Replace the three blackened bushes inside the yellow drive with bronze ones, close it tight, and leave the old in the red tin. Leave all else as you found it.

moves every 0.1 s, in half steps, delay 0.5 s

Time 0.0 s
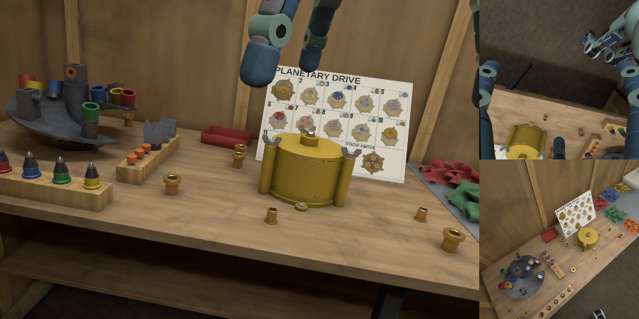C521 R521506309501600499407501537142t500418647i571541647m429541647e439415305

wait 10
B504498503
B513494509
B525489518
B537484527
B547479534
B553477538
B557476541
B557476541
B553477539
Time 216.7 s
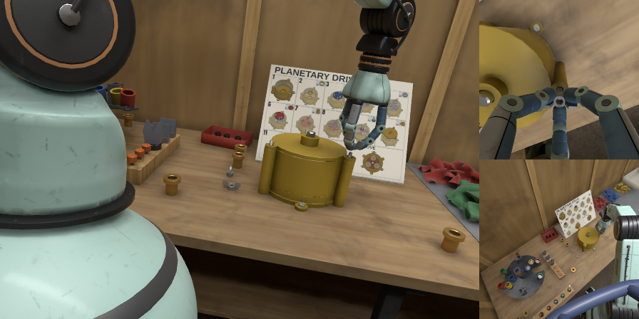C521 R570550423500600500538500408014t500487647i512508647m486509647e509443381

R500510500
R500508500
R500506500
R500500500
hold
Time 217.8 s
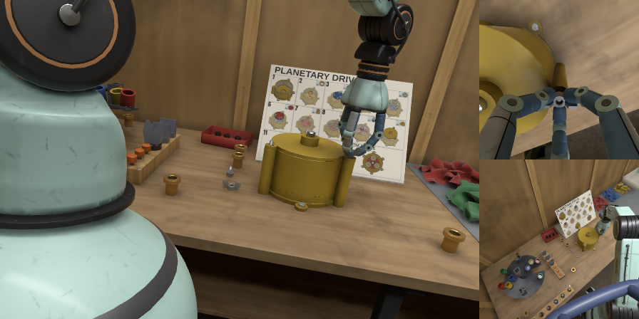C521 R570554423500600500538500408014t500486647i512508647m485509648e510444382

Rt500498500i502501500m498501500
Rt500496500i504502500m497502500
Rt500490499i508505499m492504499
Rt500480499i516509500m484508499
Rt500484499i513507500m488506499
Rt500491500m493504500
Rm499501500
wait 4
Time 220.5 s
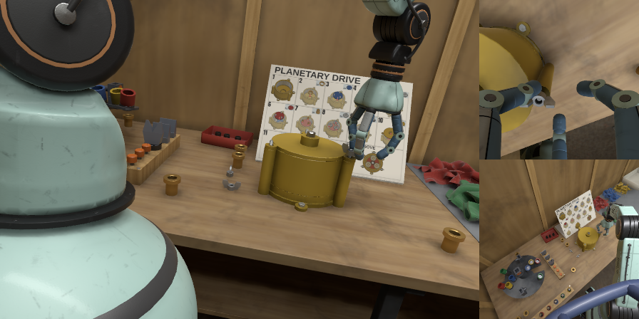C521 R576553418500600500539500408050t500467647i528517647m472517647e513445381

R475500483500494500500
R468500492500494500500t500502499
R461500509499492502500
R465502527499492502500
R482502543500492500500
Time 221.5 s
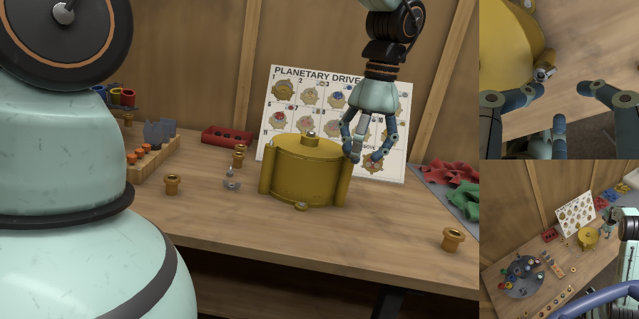C521 R569553414500600500550500414047t500471645i528517647m472517647e509440378

R524500463500492500500
R502500458501494498500t500503499
R481500463501494498500t500505499
R466500475500494500500t500506499
R456500497499492502500
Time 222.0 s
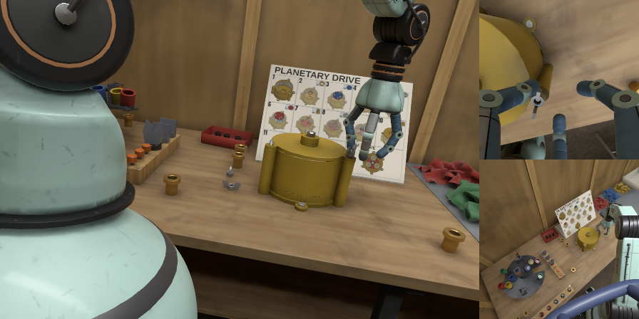C521 R577553419500600500556500417053t500463648i528517647m472517647e513446381

R458500519499492502500t500502500
R472502537500492500500t500499500
R492502545500492500500t500497501
R514502546500494500500t500494501
R534502534500494500500t500494501
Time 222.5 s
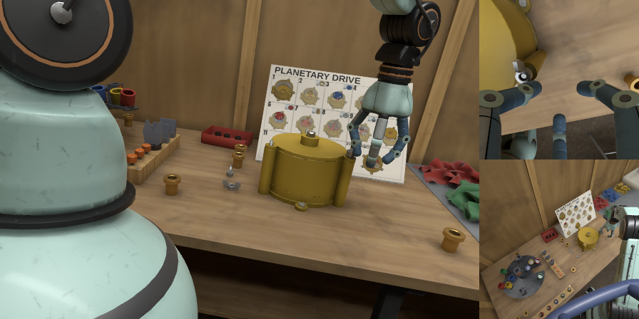C521 R575553411500600500561500421049t500469646i528517647m472517647e513442377

R544502514500494500500t500495501
R543502491500494500500
R531500471500494500500
R514500460500492500500t500503500
R490500459501492498500t500504499
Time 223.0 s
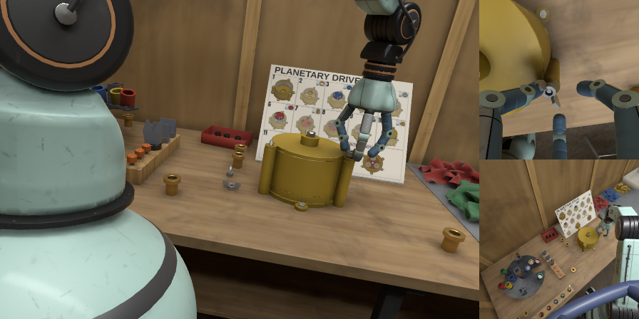C521 R572553420500600500566500425049t500468646i528517647m472517647e511443381

R472500467501494498500t500505499
R457500487500494500500t500504499
R455500508499492502500t500502499
R464502531499492502500
R482502543500492500500t500497501
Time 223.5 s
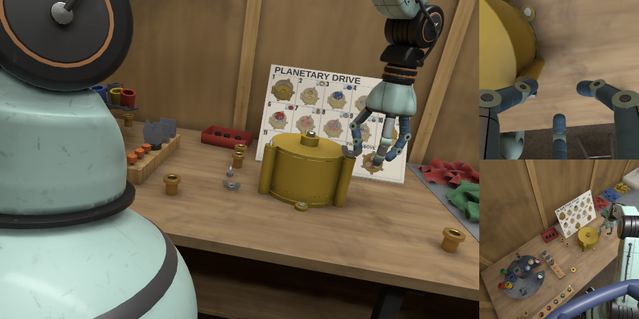C521 R580553415500600500571500429053t500463648i528517647m472517647e516447380

R506502548500492500500t500495502
R527502539500494500500t500495502
R541502521500494500500t500496501
R546502499500494500500
R538500479500494500500
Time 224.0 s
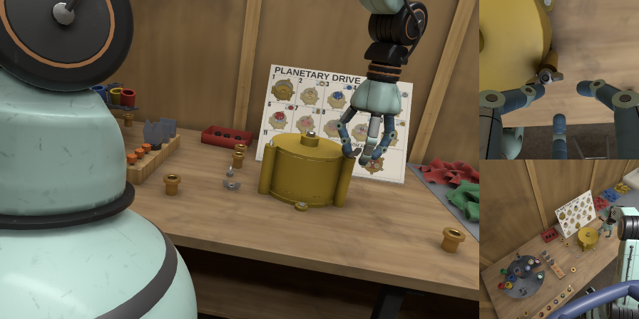C521 R571553415500600500575500434047t500472645i528517647m472517647e511442379

R521500464501494498500
R500500457501492498500t500504499
R478500464500492500500t500505499
R464500479500494500500t500504499
R456502497500494500500t500502500
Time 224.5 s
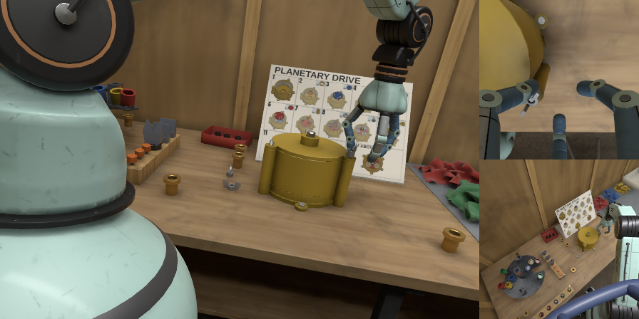C521 R579554421500600500579500439052t500463647i528517647m472517647e515448382

R458502521499492502500
R473502538499492502500t500497501
R493502548500492500500t500495501
R515502544500494500500t500494501
R533500531500494500500t500495501
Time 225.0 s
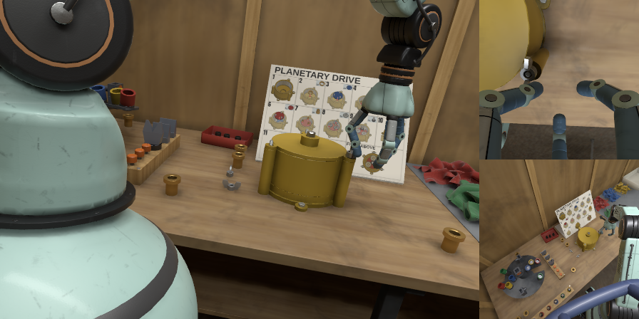C521 R577553413500600501583500444048t500470646i528517647m472517647e514444378

R543500513500494500500
R538502493500494500500
R524502483500494500500t500502500
R513500489t500503500
Rt500504499
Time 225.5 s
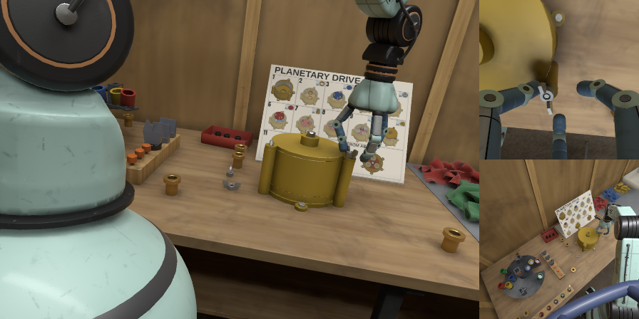C521 R574554422500600500586500450051t500466647i528517647m472517647e512445382

R500500500t500505499
Rt500506499
Rt500506499
R502500496
R504500493t500505499
